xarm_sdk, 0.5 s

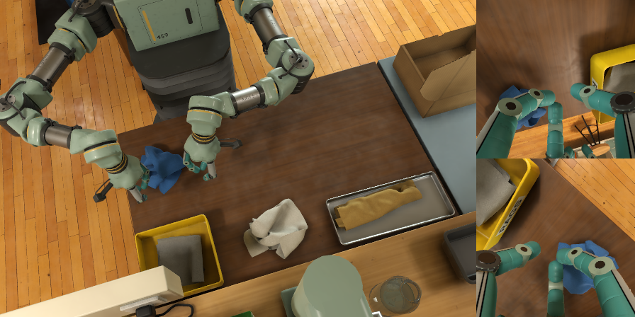R 539 -215 934, 9 8 -99, -98 -14 -10, 16, tips 0 -28 147, 8 5 147, -9 5 147. L 535 -38 938, 14 -23 -96, 95 32 6, 16, tips 0 28 147, 8 -5 147, -9 -5 147. Base. Camera 1003 17 1953, -42 5 -91, 27 96 -7
right.set_servo_cartesian([539.5, -215.0, 934.4, -174.0, 3.6, -81.4])
right.set_gripper_position(97)
right.move_thumb(0.0, -28.4, 146.6)
right.move_index(8.4, 5.1, 147.1)
right.move_middle(-8.5, 5.2, 146.8)
left.set_servo_cartesian([534.8, -38.3, 938.2, 176.5, 15.4, 107.5])
left.set_gripper_position(95)
left.move_thumb(0.0, 28.4, 146.6)
left.move_index(8.2, -4.6, 146.5)
left.move_middle(-8.6, -5.3, 146.9)
base.move(0.0, 0.0, 0.0)

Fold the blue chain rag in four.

right.set_servo_cartesian([529.6, -214.3, 930.1, -176.8, 2.4, -80.0])
right.set_gripper_position(96)
right.move_thumb(0.0, -28.7, 146.5)
right.move_index(8.3, 5.0, 147.1)
right.move_middle(-8.8, 5.4, 146.7)
left.set_servo_cartesian([525.2, -36.0, 934.1, 179.7, 15.6, 110.4])
left.set_gripper_position(98)
left.move_thumb(0.0, 27.8, 146.5)
left.move_index(8.7, -4.4, 146.4)
left.move_middle(-8.6, -5.2, 146.9)
base.move(0.0, -0.1, 0.0)
